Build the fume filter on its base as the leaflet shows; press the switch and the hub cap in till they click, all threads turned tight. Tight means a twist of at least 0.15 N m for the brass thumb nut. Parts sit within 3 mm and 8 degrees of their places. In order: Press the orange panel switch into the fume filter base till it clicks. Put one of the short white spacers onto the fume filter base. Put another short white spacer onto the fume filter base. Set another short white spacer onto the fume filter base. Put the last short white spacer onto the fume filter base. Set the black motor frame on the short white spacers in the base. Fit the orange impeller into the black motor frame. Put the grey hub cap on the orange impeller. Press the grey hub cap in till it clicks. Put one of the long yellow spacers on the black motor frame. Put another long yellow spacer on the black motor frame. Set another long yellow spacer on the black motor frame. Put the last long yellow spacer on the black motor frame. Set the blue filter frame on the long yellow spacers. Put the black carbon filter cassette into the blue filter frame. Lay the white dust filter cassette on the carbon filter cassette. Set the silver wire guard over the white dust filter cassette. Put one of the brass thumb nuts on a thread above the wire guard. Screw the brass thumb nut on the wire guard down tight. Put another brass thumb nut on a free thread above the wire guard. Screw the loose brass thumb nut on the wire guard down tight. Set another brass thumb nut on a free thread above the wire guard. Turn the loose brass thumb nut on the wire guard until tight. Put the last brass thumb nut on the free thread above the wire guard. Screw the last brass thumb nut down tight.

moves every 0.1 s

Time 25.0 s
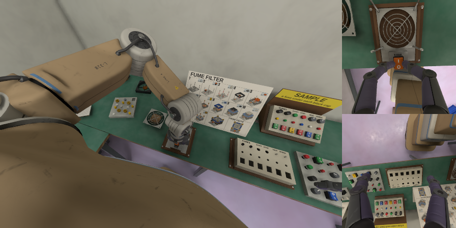C554 R609582246500600500412500547126t500426646i500574647e626502196 L507637305504599511594500467014t500515645i500484646e475539330 E528555

L498499500
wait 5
L498500500
L497503500
L497504500500499501500
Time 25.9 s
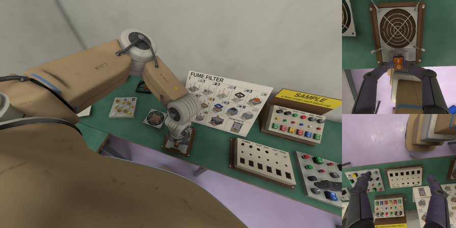C554 R609582246500600500412500547126t500426646i500574647e626502196 L507638305504599511594500467014t500515645i500484646e475540330 E528555

L498505499
L499505499
L499505499
L499505499
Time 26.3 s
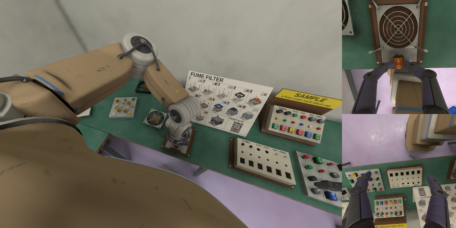C554 R609582246500600500412500547126t500426646i500574647e626502196 L507641305502599511595501468014t500515645i500484646e475542330 E528555

L499505499
L498505500
L498505500
L499503500
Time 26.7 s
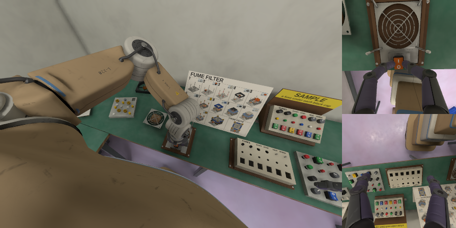C554 R609582246500600500412500547126t500426646i500574647e626502196 L507643305502599511595501468014t500515645i500484646e475544329 E528555

L499501499
hold
hold
hold
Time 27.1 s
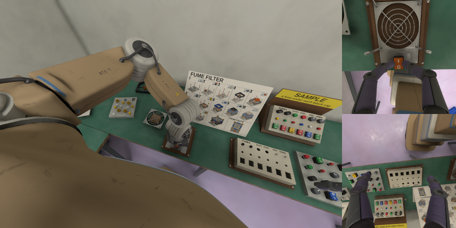C554 R609582246500600500412500547126t500426646i500574647e626502196 L507644305502599511595501468014t500515645i500484646e476544329 E528555

L499503500
L499507500
L499508499
L498508499
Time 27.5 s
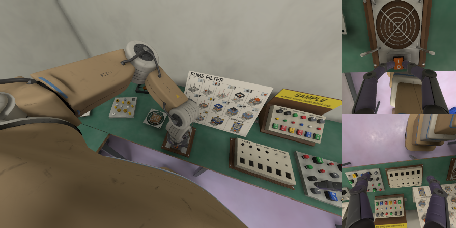C554 R609582246500600500412500547126t500426646i500574647e626502196 L507646305502599511595501468014t500514645i500484646e476546329 E528555

L499507500
L498508500
L498508500
hold
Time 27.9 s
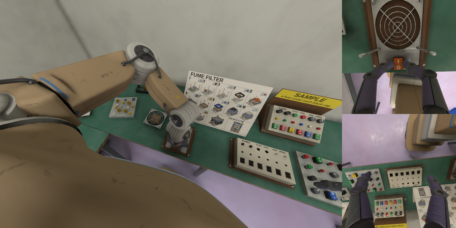C554 R609582246500600500412500547126t500426646i500574647e626502196 L507647305503599512595501468014t500514645i500484645e476547329 E528555

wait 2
L498504500
L498501500t500482492i500528487
L498499500t500494498i500510497
L498498499t500501500i500499500
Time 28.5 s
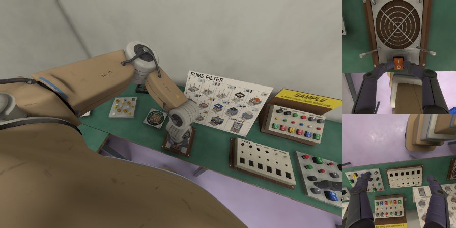C554 R609582246500600500412500547126t500426646i500574647e626502196 L507647305502599511595501468016t500516645i500483646e476547329 E528555

Lt500503500i500497500
Lt500504500i500496500
hold
hold
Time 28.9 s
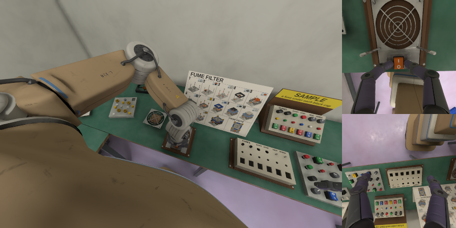C554 R609582246500600500412500547126t500426646i500574647e626502196 L507647304502599511595501468024t500520645i500479646e476547329 E528555

L499493500t500502500i500498500
L498485501t500502501i500499501
L495476502t500495499i500509498
L489472504500499500500t500498500i500503500
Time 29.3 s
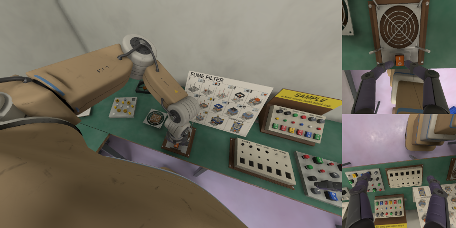C554 R609582246500600500412500547126t500426646i500574647e626502196 L506640305503599511595501468020t500519645i500482646e475543330 E528555

L478472510500497500500t500491497i500513495e480476513
L467477516499495500500t500502501i500498501e467479517
L454486524499493500500e452484521
L445494528499492500500
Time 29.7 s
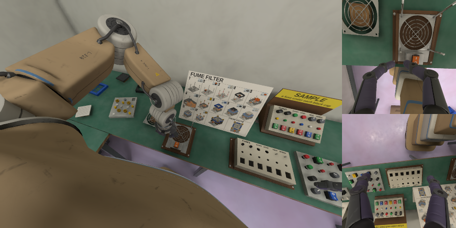C554 R609582246500600500412500547126t500426646i500574647e626502196 L492632313503599511597500475020t500519646i500483646e462534336 E528555

L440500530499491500500
L438503531499491500500
L438505531499491500500
L439505531499492500500
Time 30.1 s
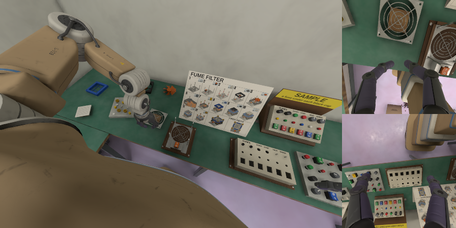C554 R609582245500600500412500547126t500426646i500574647e627502195 L467634326502600509599499488022t500520646i500481646e430534340 E528555

L439504531499491500500e421506479
L437504532500491501500
L439505532500491501500
L439505532500491500500
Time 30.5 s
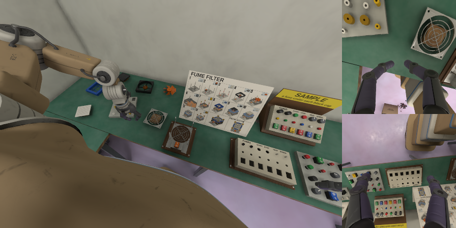C554 R610582246500600500412500547126t500426646i500574647e627502195 L443636339501600508600499500022t500520646i500481646e400536330 E528555

L440504531500491500500
L439504530500491500500
L444504529500492501500
L449505526500493501500
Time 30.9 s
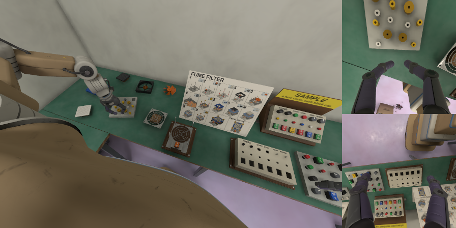C554 R610582246500600500412500547126t500426646i500574647e627502196 L419638352500600507599499513022t500520646i500481646e386537318 E528555

L457507522500494501500
L465509517500495501500
L476510512501496501500
L486510507
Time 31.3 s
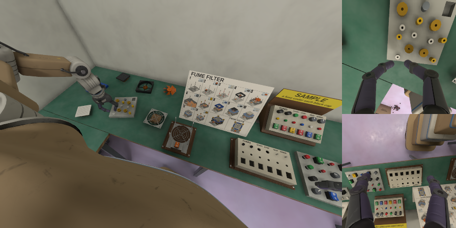C554 R610582246500600500412500547126t500426646i500574647e627502195 L406642359499600507598500519022t500520646i500481646e385538317 E528555

L494509502
L498507500500500500500
L500503499
hold
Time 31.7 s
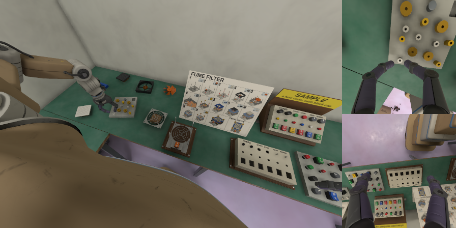C554 R610582246500600500412500547126t500426646i500574647e627502196 L404645360499600506598500519022t500520646i500481646e386539318 E528555

hold
hold
hold
L501498499
L502498498
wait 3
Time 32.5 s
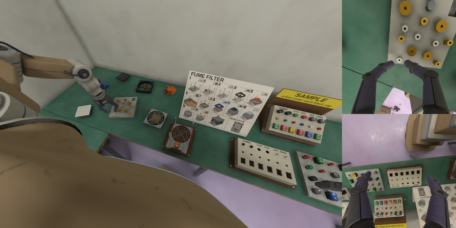C554 R610582246500600500412500547126t500426646i500574647e627502196 L405645359499600507598500519022t500520646i500481646e386539318 E528555

L500504499
L501509499
L501511498
L501510499501500500500t500495500i500505500
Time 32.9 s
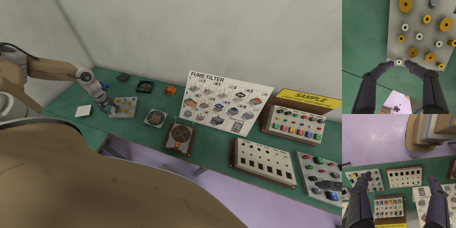C554 R610582246500600500412500547126t500426646i500574647e627502195 L405649359499600506598500519021t500520646i500481646e388541319 E528555

L500507499
L500504499t500495500i500505500
L500501498t500495500i500505500
Lt500495500i500505500
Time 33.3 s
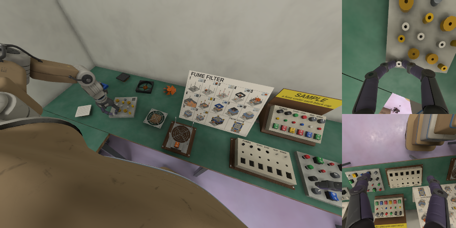C554 R610582246500600500412500547126t500426646i500574647e627502196 L405651359499600507598500519010t500514646i500486647e388542320 E528555

Lt500499499i500502499
L500500499t500495497i500508496
Lt500491496i500514494
Lt500490496i500515494
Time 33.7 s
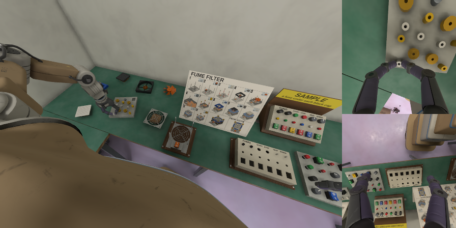C554 R610582246500600500412500547126t500426646i500574647e627502196 L405651359499600507598500519008t500513645i500488646e388542320 E528555

L500498499i500515494
L500494499t500490496
L502488499
L509481497500502500500
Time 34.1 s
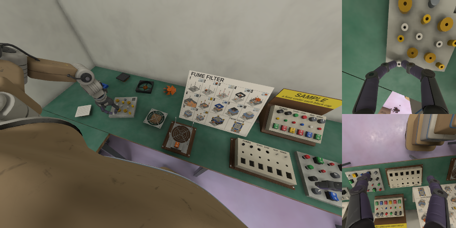C554 R610582246500600500412500547126t500426646i500574647e627502195 L405649359499600507598500519008t500513645i500488646e388541319 E528555

L518476495500504500500
L531476493500507500500
L544479490500510500500
L556483488500514500500
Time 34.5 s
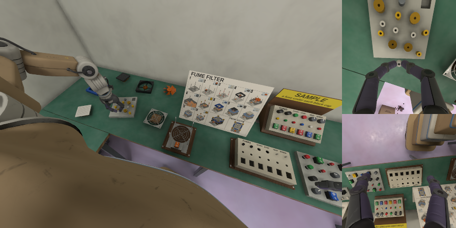C554 R610582246500600500412500547126t500426646i500574647e627502196 L417641357500600508599500510008t500512645i500488646e388538320 E528555

L563486487499515501500
L564488486499515500500
L564489486500515500500
L565490485500516500500
